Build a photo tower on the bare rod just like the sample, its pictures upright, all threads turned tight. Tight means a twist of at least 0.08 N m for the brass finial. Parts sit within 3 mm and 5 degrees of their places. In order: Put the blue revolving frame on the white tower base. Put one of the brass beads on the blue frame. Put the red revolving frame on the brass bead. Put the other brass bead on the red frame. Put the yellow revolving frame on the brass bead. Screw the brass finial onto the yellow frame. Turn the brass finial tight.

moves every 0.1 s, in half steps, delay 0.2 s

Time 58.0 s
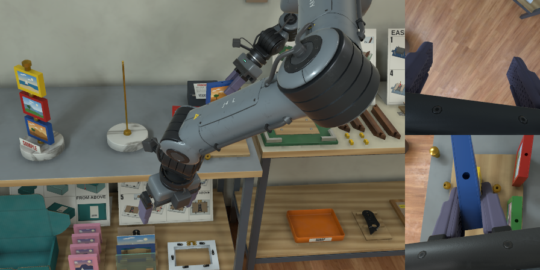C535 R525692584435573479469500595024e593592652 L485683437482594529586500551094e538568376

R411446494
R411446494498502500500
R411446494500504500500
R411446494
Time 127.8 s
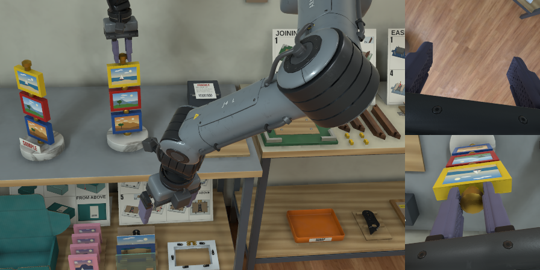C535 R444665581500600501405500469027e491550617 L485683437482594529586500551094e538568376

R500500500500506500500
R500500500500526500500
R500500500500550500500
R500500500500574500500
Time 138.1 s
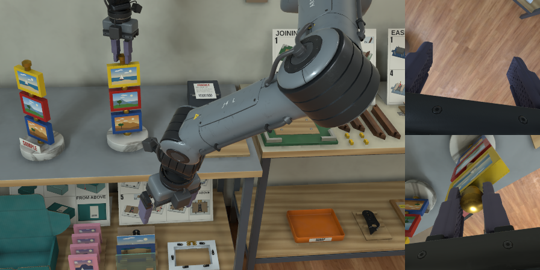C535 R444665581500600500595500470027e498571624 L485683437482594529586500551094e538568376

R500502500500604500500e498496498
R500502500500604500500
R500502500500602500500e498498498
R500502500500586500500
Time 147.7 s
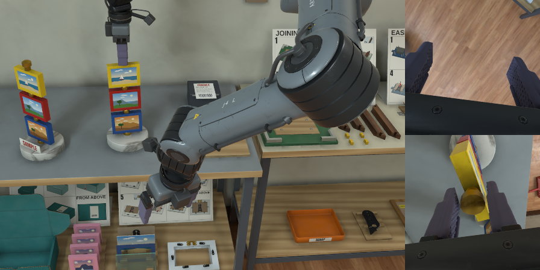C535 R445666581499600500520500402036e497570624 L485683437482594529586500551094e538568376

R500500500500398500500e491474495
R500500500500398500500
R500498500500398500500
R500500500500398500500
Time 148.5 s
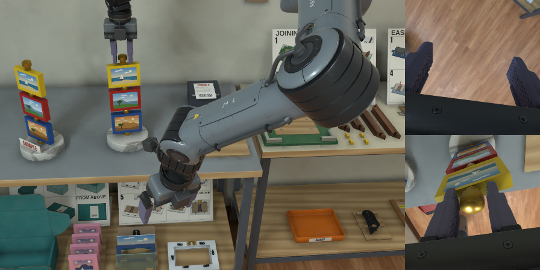C535 R445666581500600499598500519036e495561622 L485683437482594529586500551094e538568376

R502500500500398500500
R500500500500398500500
R500500500500400500500
R500500500500400500500e495486491
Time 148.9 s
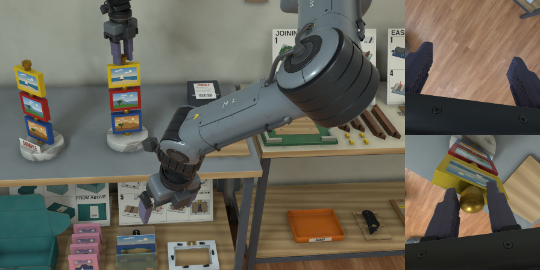C535 R445666581500600499556500583036e493555620 L485683437482594529586500551094e538568376

R500500500500398500500e498498498
R500500500500398500500e498502500
R500500500500398500500e498502500
R498498500500398500500e500500498
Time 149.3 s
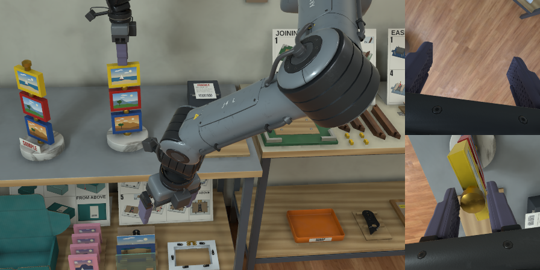C535 R445666581500600500482500598036e492552618 L485683437482594529586500551094e538568376

R500500500500398500500e500500498
R500500500500402500500e500500500 Le500500500
R500500500500418500500
R500500500500438500500e498498500
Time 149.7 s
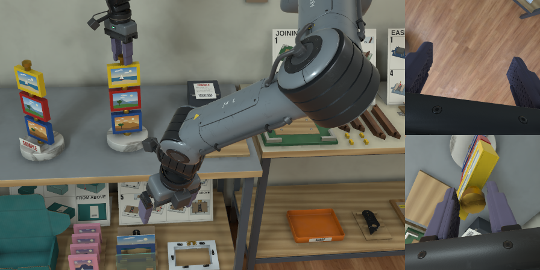C535 R445666581501600500418500558036e492552618 L485683437482594529586500551094e538568376

R500500500500466500500
hold
R500500500
hold
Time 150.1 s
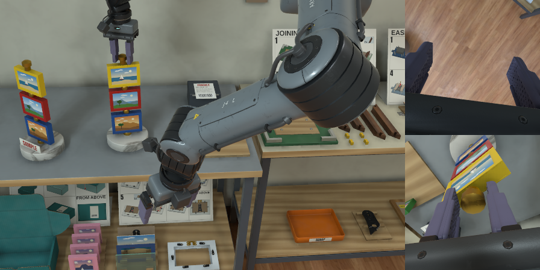C535 R445666581500600500403500523036e492552617 L485683437482594529586500551094e538568376

R500500500500500500464
hold
hold
hold
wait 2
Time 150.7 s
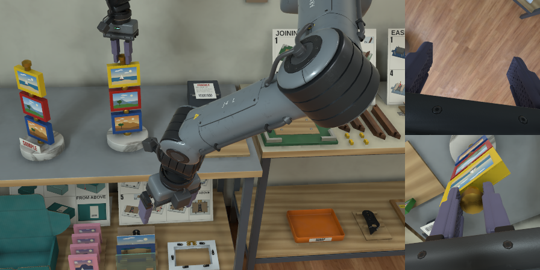C535 R444666581500600500403500523027e491552617 L485683437482594529586500551094e538568376

R500500500500504500500
R500500500500524500500
R500500500500548500500
R502500500500572500500
R502500500500592500500
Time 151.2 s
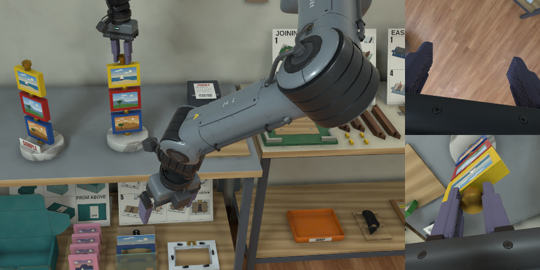C535 R444666581500600500405500531027e492552618 L485683437482594529586500551094e538568376

R500500500500598500500
R500500500500600500500
R500500500500600500500
R500500500500600500500
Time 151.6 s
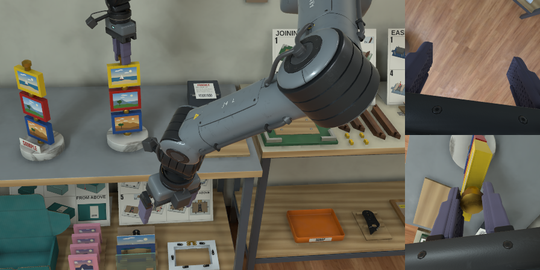C535 R444666581501600500442500582027e493557620 L485683437482594529586500551094e538568376

R500500500500602500500
R500500500500600500500
R500500500500600500500e507518505
R500500500500600500500
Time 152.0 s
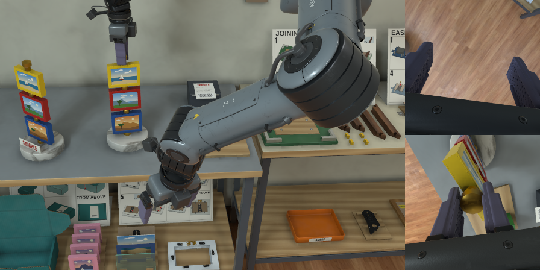C535 R444666581500600500516500599027e495563623 L485683437482594529586500551094e538568376

R500500500500600500500
R500500500500602500500
R500500500500600500500
R500500500500600500500
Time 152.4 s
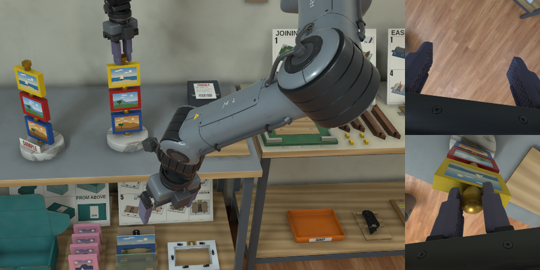C535 R444666581500600499580500560027e497568624 L485683437482594529586500551094e538568376

R500500500500600500500e500506498
R500500500500600500500e498496498
R500500500500600500500e500500500
R500500500500596500500e498498498
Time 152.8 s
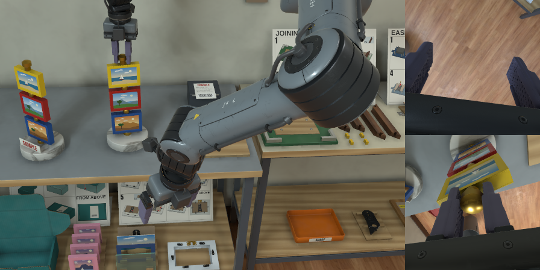C535 R444666581499600500599500488027e498572624 L485683437482594529586500551094e538568376

R500500500500576500500
R500500500500554500500
R500500500500544500500e500500500
R500500500500540500500e496490498
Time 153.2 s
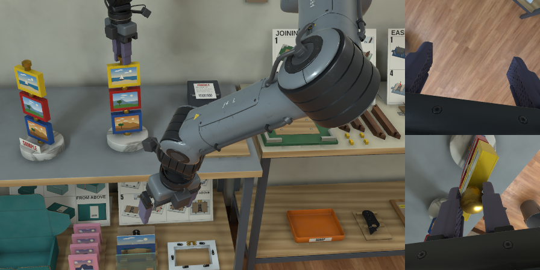C535 R444666581499600500569501428027e498572624 L485683437482594529586500551094e539568376

R500500500500540500500
R500500500500542500500
R500500500500544500500
R500500500500540500500e500502500
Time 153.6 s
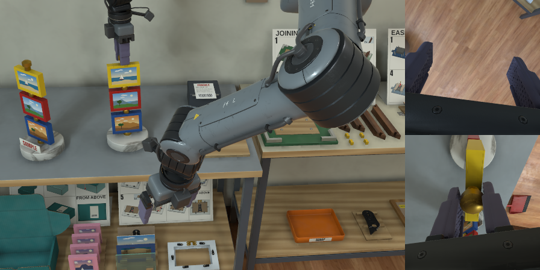C535 R444666581499600500544501410027e498571624 L485683437482594529586500551094e539568376

R500500500500524500500
hold
hold
R502500500500502500515
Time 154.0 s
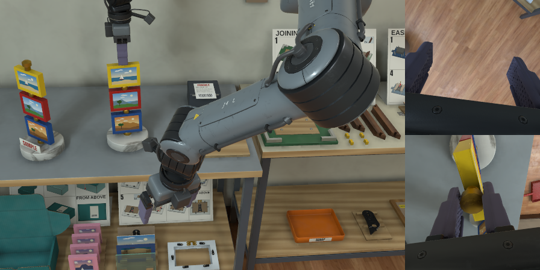C535 R444666581499600500519500402027e498572624 L485683437482594529586500551094e538568376

hold
hold
hold
hold
hold
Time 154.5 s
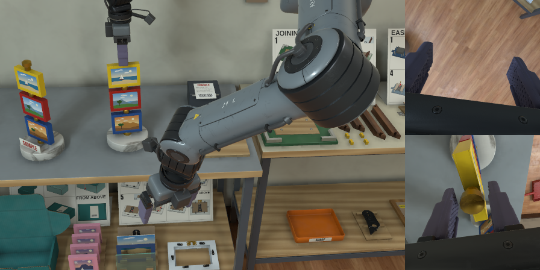C535 R445666581499600500518500402042e498572624 L485683437482594529586500551094e538568376

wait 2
R498492500500500500518
R500482500e496480502
R500468500e494466505
R504458500e497456510
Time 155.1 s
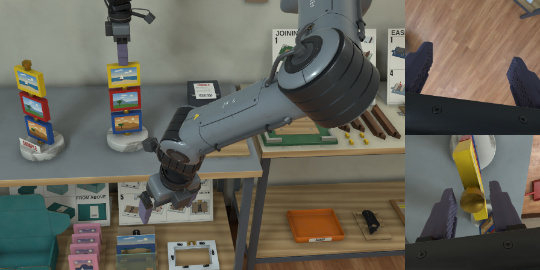C535 R445665581499600500518500402042e498572624 L485683437482594529586500551094e538568376

R518452500e502448518
R534450500e507442523
R552456500e516440530
R568464500e524456537
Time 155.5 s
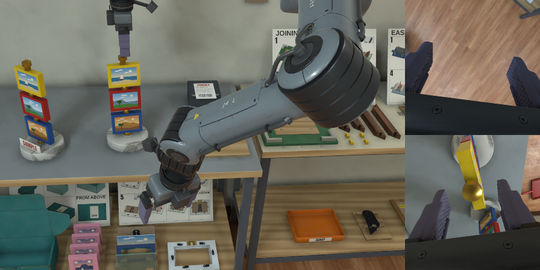C535 R446657581499600500518500402060e498563627 L485683437482594529586500551094e538568376

R570470500e526468535 Le498500500
R564478499e523470526
R546484499e516478516
R528490501e512488513
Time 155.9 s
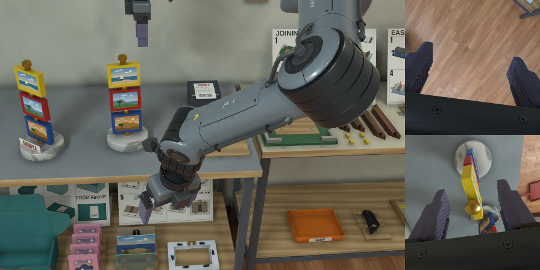C535 R461648581499600500518501402060e502553634 L485683437482594530586500551094e538568376

R514496500e504498504
Re500498498
hold
hold
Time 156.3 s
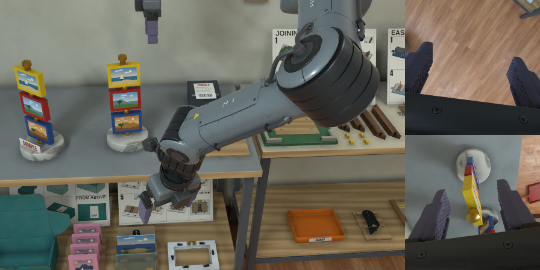C535 R467646581499600500518501402060e505549637 L485683437482594529586500551094e538568376

hold
hold
hold
hold
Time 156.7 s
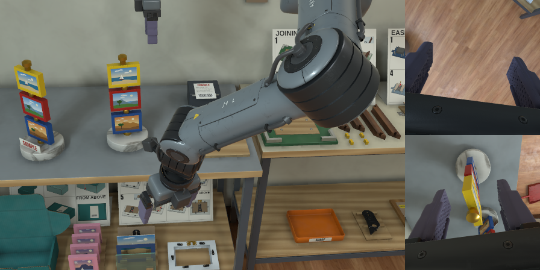C535 R467646581499600500518501402060e505549637 L485683437482594529586500551094e538568376

hold
hold
hold
hold
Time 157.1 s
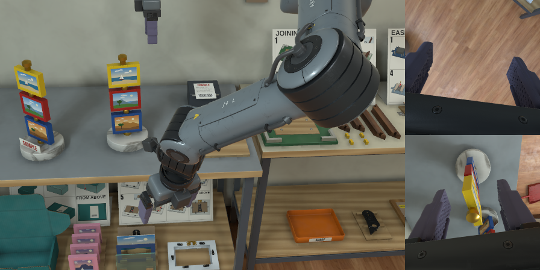C535 R467646581499600500518501402060e505549637 L485683437482594529586500551094e538568376

done
